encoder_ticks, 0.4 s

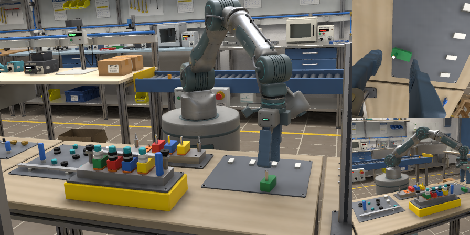R joints -26 46 72 -1 62 -44, 633 297 78, 0 -1 -100, -94 33 0, 65. Torso joints 115. Base. Camera 1765 273 496, -95 -20 -25, -19 98 -6
1747,2573,2864,2041,2757,1549,65,115,0,0,2048

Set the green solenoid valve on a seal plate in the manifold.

1748,2574,2867,2043,2749,1547,65,115,0,0,2048
